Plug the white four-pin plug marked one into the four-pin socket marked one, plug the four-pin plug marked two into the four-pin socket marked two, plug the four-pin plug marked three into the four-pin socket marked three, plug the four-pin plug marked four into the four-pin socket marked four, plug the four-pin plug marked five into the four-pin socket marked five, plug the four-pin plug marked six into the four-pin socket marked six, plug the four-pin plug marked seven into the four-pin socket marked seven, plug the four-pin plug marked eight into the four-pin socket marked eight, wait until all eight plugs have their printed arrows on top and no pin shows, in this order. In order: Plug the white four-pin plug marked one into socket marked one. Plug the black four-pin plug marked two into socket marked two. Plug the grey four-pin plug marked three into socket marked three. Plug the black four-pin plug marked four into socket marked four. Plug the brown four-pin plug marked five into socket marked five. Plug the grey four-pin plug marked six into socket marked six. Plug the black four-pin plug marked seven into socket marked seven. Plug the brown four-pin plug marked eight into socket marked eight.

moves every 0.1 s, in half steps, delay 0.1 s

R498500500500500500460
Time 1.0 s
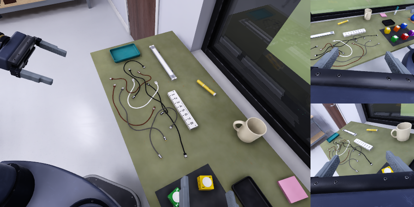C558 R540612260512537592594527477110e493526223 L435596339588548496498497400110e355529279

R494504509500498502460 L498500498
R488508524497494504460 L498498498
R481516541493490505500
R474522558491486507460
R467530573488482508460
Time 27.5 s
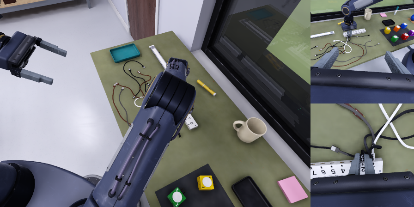C558 R529675361500600500456500590009e515574296 L436596339588548496498497400110e355529279

hold
hold
R501498496500500498514 L500498498500500500460
R501498496500500500508 L500498498500500500460
L500498498500500500460
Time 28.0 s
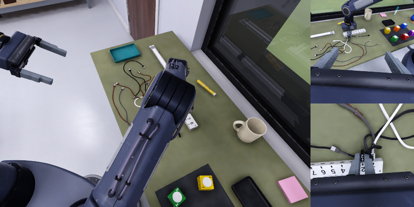C558 R529675361500600501456499590009e515574296 L435596339588548496498497400110e355529278

hold
L498500498500500500460
L498500498500500500460
L500500498500500500460
L500498498500500500461
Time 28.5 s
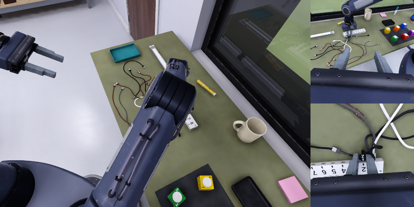C558 R529675361500600500456500590017e515574296 L435596339588548496498497400043e355529279

hold
hold
R500496498 L503502496
R499478496 L512510490502502500500
R501460494500502500500 L525522484502506502500
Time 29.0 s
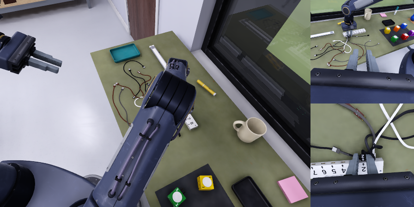C558 R529674360500600500456500590017e515573295 L436597338587548496497497400018e356529279

R508450487505514505500 L541536477501510504500
R516452480510526514500 L553546473501512506500
R525454476514540523500 L567556465503518509500
R529460475518550527500 L574564462502522511500
R533464473519556530500 L578570459504526511500
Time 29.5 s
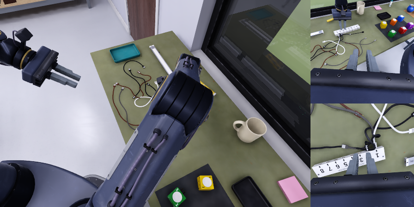C558 R534662356487599512483486598017e521563284 L451611331583554485483498401018e362531292

R531468473519558530500 L578570459504530511500
R531472475519560530500 L574566460504532511500
R530474477519560530500 L574566460505532509500
R533474473517562529500 L576568458507532507500
R531474475517562529500 L576568460505530507500
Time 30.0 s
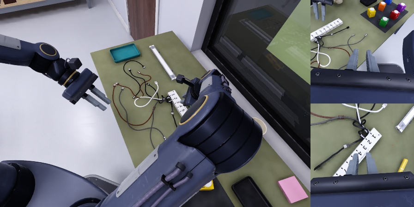C558 R542655349476589539542473587017e531557268 L472629320570562465456499410018e381540312

R533474473518564527500 L576568460505530505500
R533474473516564527500 L576570460505530505500
R533474473516562527500 L574568460506528503500
R535472472516562527500 L576572458504528503500
R538472468514560527500 L576570460504524501500
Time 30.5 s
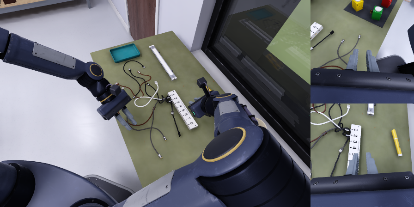C558 R552648343486576564588480543017e534552252 L493649310555567450433500426018e408554322

R538470466514558527500 L572568462502522500500
R539472464512556522500 L563562464502516500500
R536474468509546518500 L552554470502512500500
R531476471508536514500 L537544476
R526480476507526509500 L523536484500504500500
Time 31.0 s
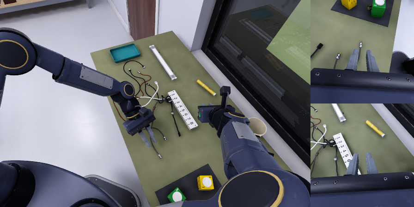C558 R562641334504568573600497497017e534548240 L509665301547568443423500436018e427570322

R515486486503514505500 L510520490
R503494494
hold
hold
hold
hold
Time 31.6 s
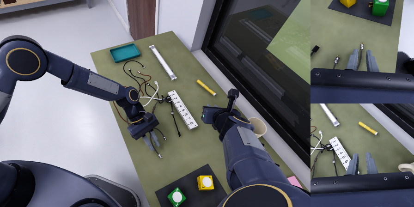C558 R565640332507567574600499491017e533547238 L511668300546568443422500437018e429572322

R496498499 L496496499
R494498499
hold
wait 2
L508508487
L516520476
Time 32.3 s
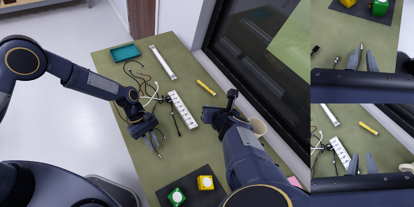C558 R564640332507567574600499491017e533547238 L511667300546568443422500437018e430573322

L521528471
L521528471500502498500
L516524476
L508516487
L503508494
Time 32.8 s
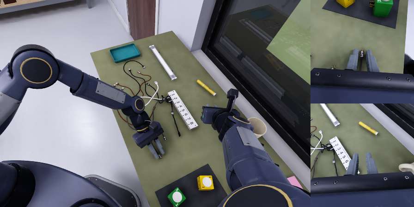C558 R564640332507567574600499491017e533547238 L516674293546568442422500438018e435579320

hold
hold
L498504498502500500481
hold
hold
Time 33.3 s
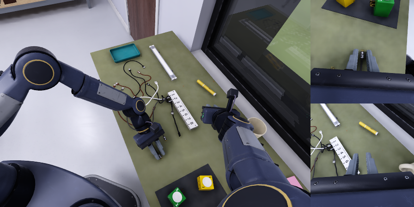C558 R564640332507567574600499491017e533547238 L516675293546568442422500438019e435578320

hold
hold
hold
L500500498
L500484500500496500500
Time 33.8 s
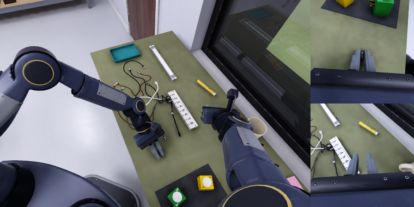C558 R564640332507567574600499491017e533547238 L516675293546568442421500438009e435578320

L499464506502492500500
L499454526504482503500
L503458551503472505500
L508472570503460505500
L510486585505448505500
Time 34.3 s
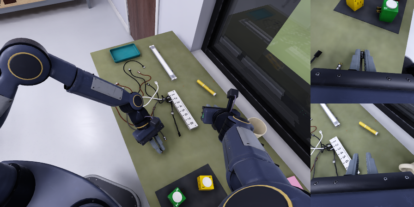C558 R564640332507567574600499491017e533547238 L518666301553570452433500426009e431569318

L510496585505442505500
L510498585504440503500
L510498585502438500500
L507500587502436498500
L508500585503438496500
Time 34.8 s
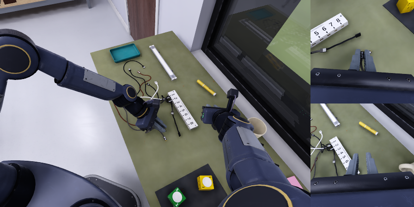C558 R564640332507567574600499491017e533547238 L521666324567573487481500402009e428566319

L508500585503440494500
L509504587501442494500
L512508585501446492500
L518514574501458492500
L522522563501468492500
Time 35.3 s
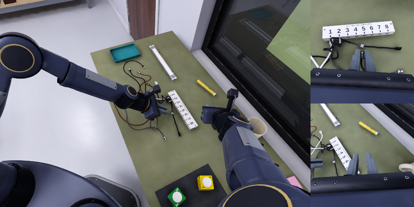C558 R564640332507567574600499491017e533547238 L524668347568569524533501405009e428574324

L524524539501482494500
L521524520
L513512506502498500500
hold
hold
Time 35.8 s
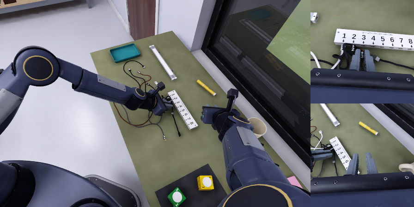C558 R564640332507567574600499491017e533547238 L529673354566568532543500410009e432581324

L496498499
hold
L502500502
L508500503498500498500
L508498501
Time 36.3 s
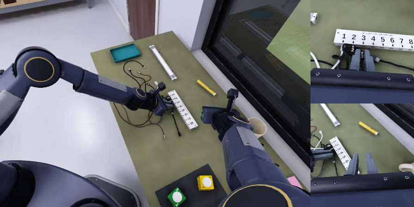C558 R564640332507567574600499491017e533547238 L530673355566568532543500410009e433582323

L506498501
L504498501
L502498500
L504498503
L506498503
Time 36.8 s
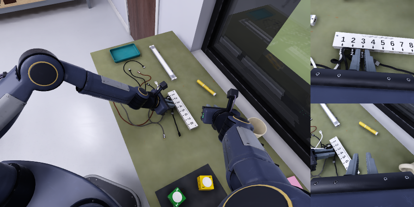C558 R564640332507567574600499491017e533547238 L532673355567568532543499410009e436581321

L506498503
R498498500
hold
hold
L504498503
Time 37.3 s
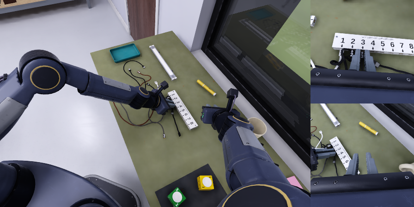C558 R564640333507567574600499491017e533547238 L532673356567568531543499410009e437581319

L506498503
L509500506
L509498506
hold
hold
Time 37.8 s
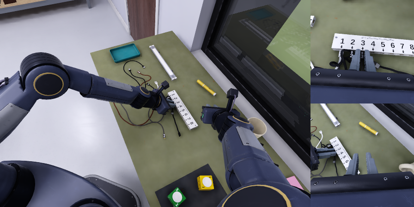C558 R564640332507567574600499491017e533547238 L533673356566568531543499410009e441580315

L500500500
L496498497e469514539
L494496497e479510527
Le492502509
L496496497e498500502
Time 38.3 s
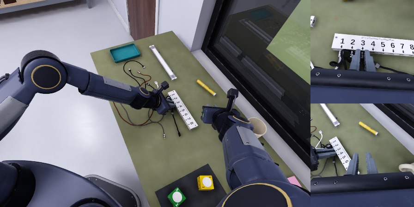C558 R564640333507567574600499491017e533547238 L533673356567567532543500410009e437582320

hold
hold
L496496497500500500514
L496496497500500500508
hold
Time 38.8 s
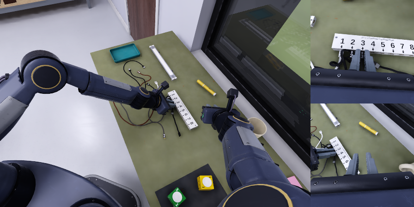C558 R564640333507567574600499491017e533547238 L533673356566568532543500410009e437582320

hold
hold
hold
R496500501 L494496497
R481502507504500503500 L485482493
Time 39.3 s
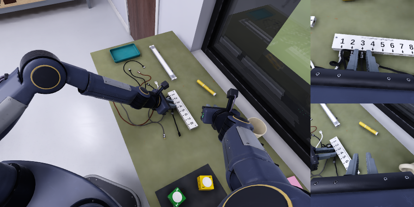C558 R564640333507567574600499491017e533547238 L533673355567568532543500410017e437581320

R461504514505502507500e520518487 L473466493
R441510522508504510500e534532480 L450454497500498500500
R426516530510504514500e547550478 L429452502500496500500
R411520535508506522500e558564484 L402454513500494500500
R400520539503508527500e555574497 L384458522500492500500
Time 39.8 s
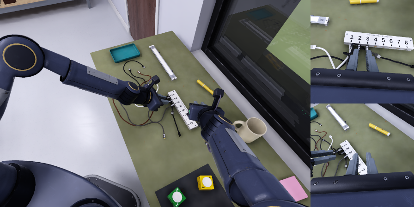C558 R548644340502562578599512488017e543557233 L518662356566567534546500411017e420571327

R395520543493508529500e526540539 L375462529500490500500
R399520545485510528500e484492580 L377466529500488500500
R412518539478508521500e461468593 L392470526500488500500
R434514529476508510500 L413478519500490500500
R439512524474506508500 L422478519500492500500
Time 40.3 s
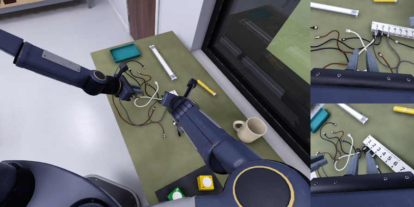C558 R525649351495572569593529477017e541558249 L489653363562567540554500416017e394562332

R430518526466508506500 L411476521500490500500
R419518535457510503500 L388468527500488500500
R410520537451512500500 L375466531500488500500
R413520535450512497500 L375464531500488500500
R413522535450512497500 L381466528500488500500
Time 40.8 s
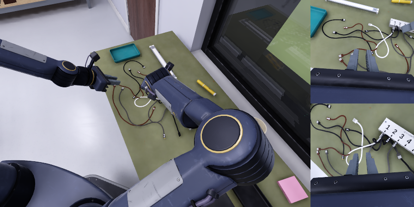C558 R504654360497593537589519459017e534565273 L461645371558567547563500422017e371553326

R417522534454512496500 L396470525500492500500
R422524531460510497500 L415476520500494500500
R430526528468508498500 L432480515500496500500
R450532520476506500500 L458488507
R472536509486502500500
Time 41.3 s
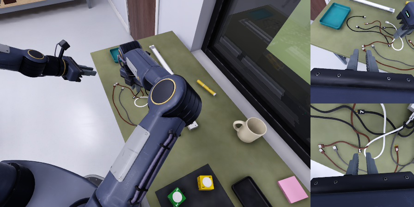C558 R485662368500600503586501448017e516578298 L440640376556567549567500425017e358548317

R487528504492502501500 L500498498
hold
hold
hold
hold
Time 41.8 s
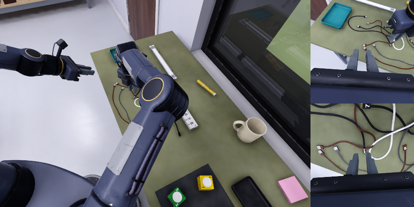C558 R483665369500600500585500448017e513582301 L440640376556567549567500425017e358547317

hold
R505498497
L502500498
hold
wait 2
R501508492500502500497
